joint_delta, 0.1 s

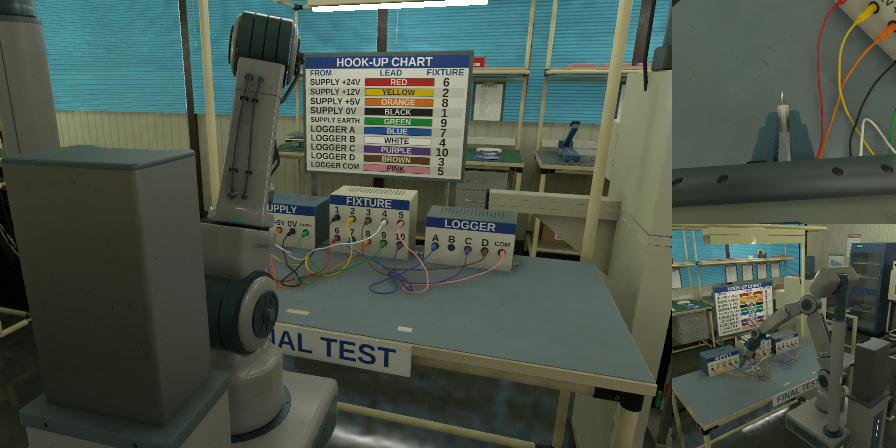R joints 7 19 30 112 14 26 -42, 551 224 134, 32 39 -86, 77 -64 0, 10. Torso joints 414. Base. Camera -499 -311 466, 93 26 -28, 27 -96 0

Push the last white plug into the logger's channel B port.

R561485487503522513481490 B500500500
